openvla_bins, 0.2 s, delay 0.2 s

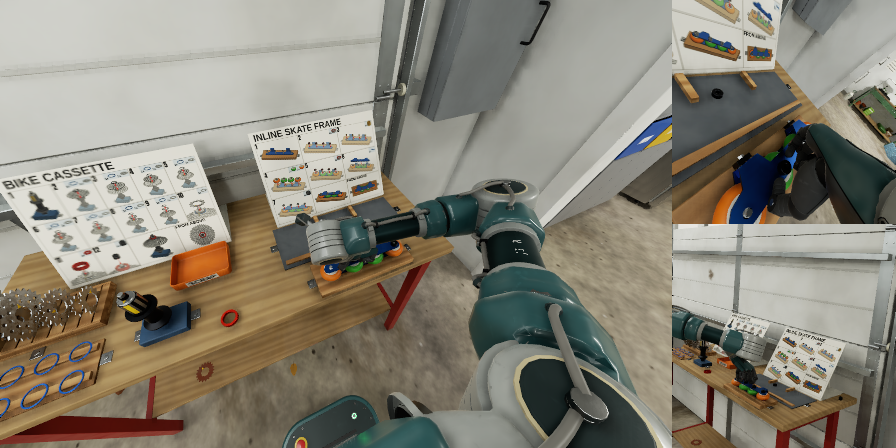R 49 100 621, 1 66 75, 71 -53 46, 19, tips 18 22 107, 17 69 108, 7 44 70, -10 41 61, -22 40 57. Base. Head -23 48. Camera 576, 0 -67 -74

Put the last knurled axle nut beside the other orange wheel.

126 120 126 128 117 116 44 127 129 128 128 128 128 128 128 128 128 128 128 128 128 129 128 128 128 128 128
